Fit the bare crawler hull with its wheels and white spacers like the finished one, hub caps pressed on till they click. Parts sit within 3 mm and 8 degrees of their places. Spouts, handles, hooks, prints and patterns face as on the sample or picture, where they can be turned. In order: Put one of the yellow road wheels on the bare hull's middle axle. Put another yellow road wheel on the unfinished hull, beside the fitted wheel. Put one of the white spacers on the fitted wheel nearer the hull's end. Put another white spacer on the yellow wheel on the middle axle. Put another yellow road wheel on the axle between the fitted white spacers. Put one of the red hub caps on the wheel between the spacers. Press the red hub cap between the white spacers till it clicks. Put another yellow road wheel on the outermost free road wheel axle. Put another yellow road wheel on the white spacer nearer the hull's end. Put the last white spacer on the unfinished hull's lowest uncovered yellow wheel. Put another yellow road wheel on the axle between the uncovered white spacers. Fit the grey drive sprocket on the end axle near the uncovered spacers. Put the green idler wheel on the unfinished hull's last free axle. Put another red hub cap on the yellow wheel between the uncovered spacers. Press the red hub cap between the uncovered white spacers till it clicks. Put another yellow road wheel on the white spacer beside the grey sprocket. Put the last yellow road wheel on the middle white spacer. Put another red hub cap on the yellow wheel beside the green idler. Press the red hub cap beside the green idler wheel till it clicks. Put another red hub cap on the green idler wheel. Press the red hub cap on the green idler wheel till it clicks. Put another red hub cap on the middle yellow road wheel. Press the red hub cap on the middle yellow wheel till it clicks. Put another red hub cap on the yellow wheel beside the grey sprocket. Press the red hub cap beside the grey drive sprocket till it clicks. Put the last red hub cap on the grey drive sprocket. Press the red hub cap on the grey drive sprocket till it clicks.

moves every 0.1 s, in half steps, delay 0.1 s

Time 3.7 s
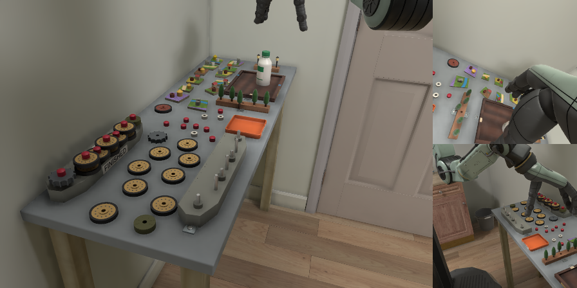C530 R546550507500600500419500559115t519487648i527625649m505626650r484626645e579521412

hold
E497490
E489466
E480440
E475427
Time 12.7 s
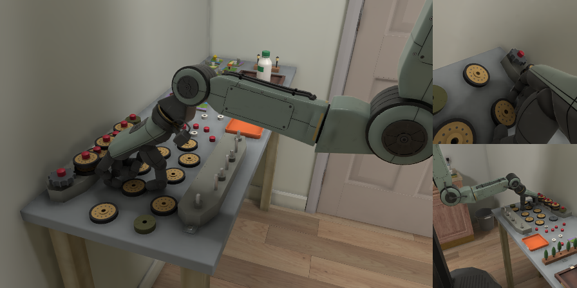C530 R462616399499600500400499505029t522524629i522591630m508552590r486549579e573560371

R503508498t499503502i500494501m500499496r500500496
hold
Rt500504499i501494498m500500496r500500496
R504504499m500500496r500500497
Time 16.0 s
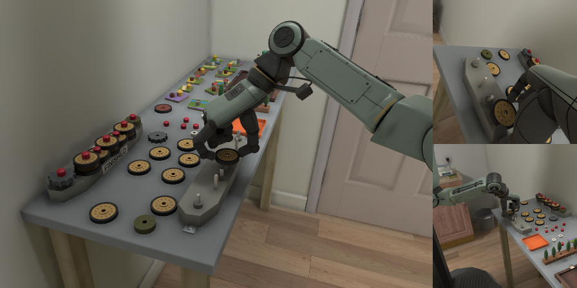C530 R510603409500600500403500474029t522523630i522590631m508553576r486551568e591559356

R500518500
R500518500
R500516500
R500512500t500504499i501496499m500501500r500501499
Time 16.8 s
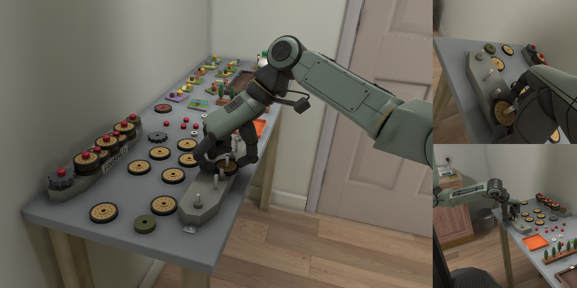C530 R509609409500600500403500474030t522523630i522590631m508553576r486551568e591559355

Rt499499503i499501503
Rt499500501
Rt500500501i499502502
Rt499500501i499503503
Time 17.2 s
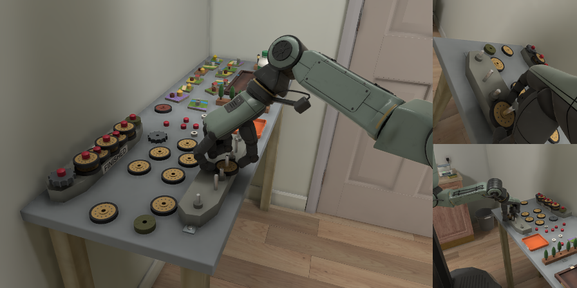C530 R509608409499600500403499474031t521521633i521590633m508553576r486551568e591559355

R500498500t498500502i499504504
R500492500i499505505
R500484500t501500501
R497474500
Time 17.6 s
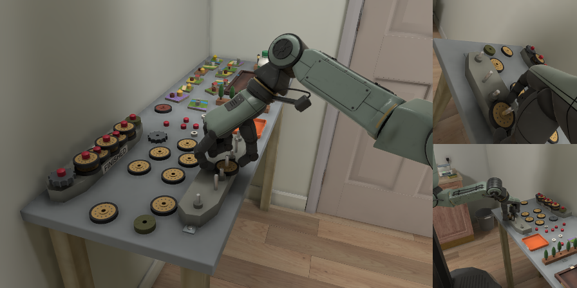C530 R510607409499600500403500474034t519521635i520594638m508553576r486551568e591559355

R486462501499496498500t502499500i500499499m500500505r500499504
R468460501499492498500m500500507r500499506
R440472502500484500500t500498500i500499498m500500510r500498508
R415488503500478500500m500500507r500499506
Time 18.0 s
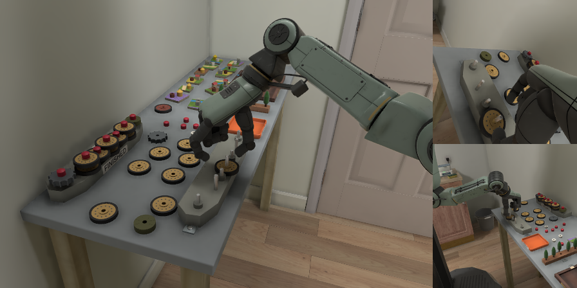C530 R506600409500600500404500471034t521520635i520594637m508552580r486550572e589560359

R404510501500476500500m500500506r500499505
R407528501498476501500
R431532501498482501500r500500502
R457528499500490503500
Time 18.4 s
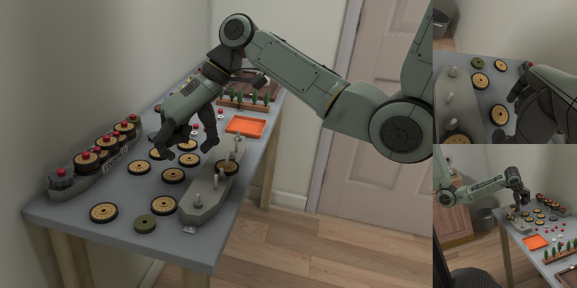C530 R484602410501600500412501453035t521519635i520594636m508552589r486548579e572560375

R480516500m500500501
hold
R500500500
R500502500500500500500
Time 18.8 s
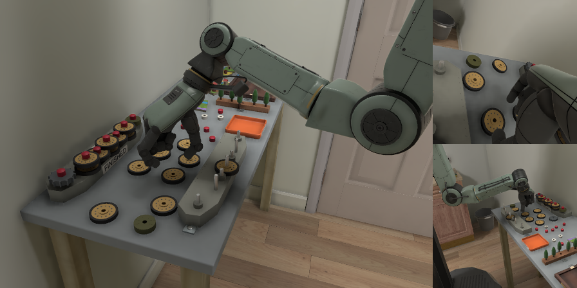C530 R481605410500600500413500451035t521519635i520594636m508552590r486548579e571559376

hold
R500504500
R500522500
R501542502
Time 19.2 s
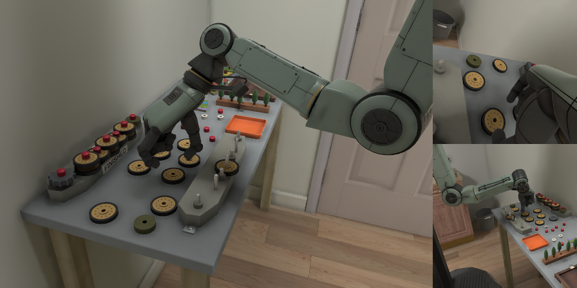C530 R481606410500600500413500450035t521519635i520594636m508552590r486548579e571559376

R501544502
R500538500t501502497i501498497
R502528499t501505494i501495494
R502520499
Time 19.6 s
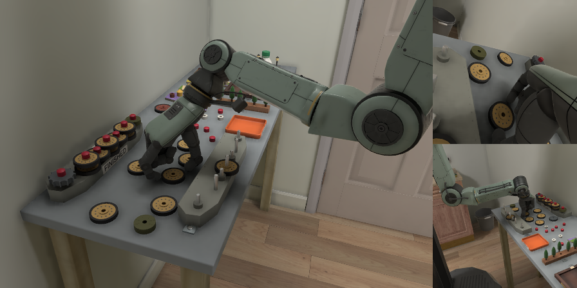C530 R480615410500600500413500451034t521520633i521592634m508552590r486548579e571559376

Rt501504497i501495497
R502510499t500500502i500499501m500500499
Rt499501503i500496502m500500497r500500498
Rt499503502i500495501m500499496r500500496
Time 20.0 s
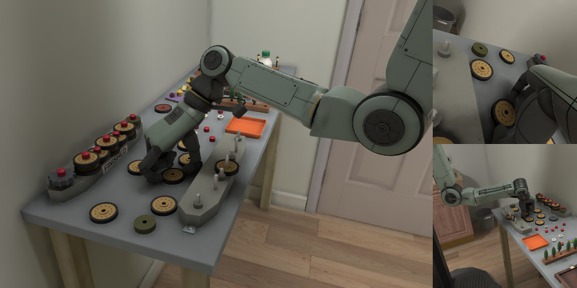C530 R480616410500600500413500450029t522523629i522590630m508552590r486548579e571559376

Rm500500496
R503510500t500504499i501495498m500500496r500500496
R503506500m500500496r500500497
R502498499
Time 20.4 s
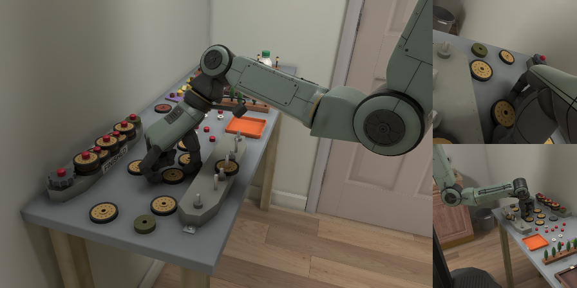C530 R480616410500600500413500451029t522523631i522590631m508552585r486549575e571559376

R500490500m500500496r500501497
R503480500
R512466506t500505499m500500496r500501497
R524456512500502500500m500500497r500501497
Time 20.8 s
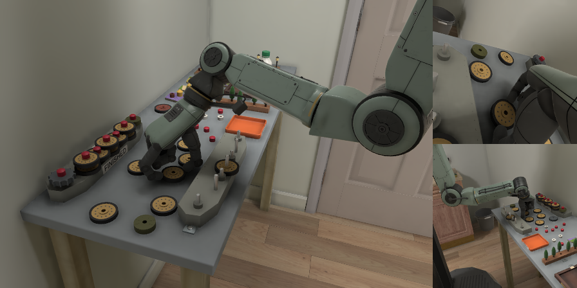C530 R481613410500600500413500450029t522523630i522589631m508552580r486549571e572559375

R543450521500506500500
R560448528499510498500m500501498r500501498
R572452534499510498500
R577462538500510500500
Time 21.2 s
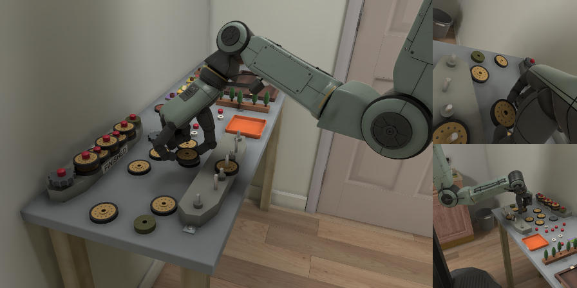C530 R490603414499600500411500454029t521523630i522589631m508552577r486550569e575560373

R578476539502510499500
R577490538500510497500
R566500533500510497500
R555506527500508497500
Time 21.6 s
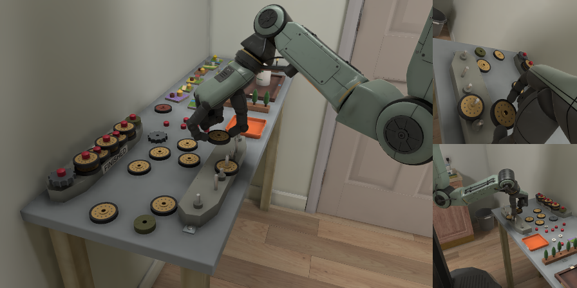C530 R509597423499600500407499462029t521523630i522589631m508553576r486551568e581560369

R535510517500504497500
R516510508
R505506504
R501502502
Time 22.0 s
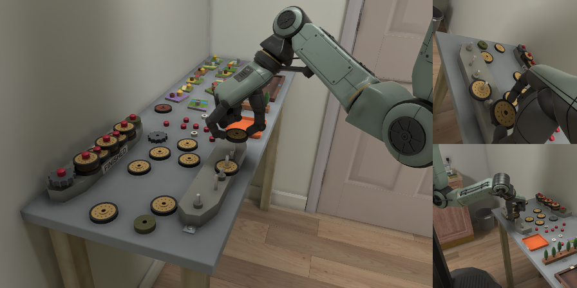C530 R515599427500600500406500465029t521523630i522589631m508553576r486551568e581560368

hold
hold
R500502503
hold
R500508503
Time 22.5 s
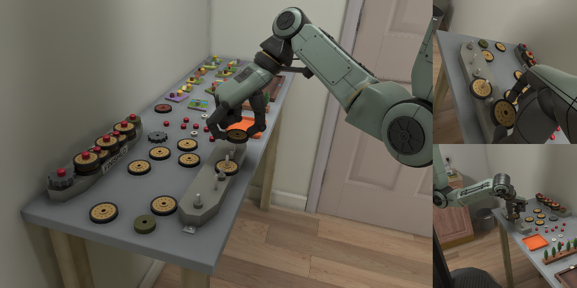C530 R515599427500600500406500465029t521523630i522589631m508553576r486551568e581560368

R500512500
R500516500
R500518500
R500518500
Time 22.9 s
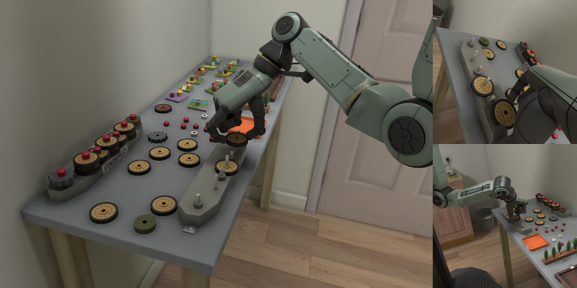C530 R515603427500600500406500465029t521523630i522589631m508553576r486551568e582560368

R500516500500502500500
R500518500
R500518500
R500516500
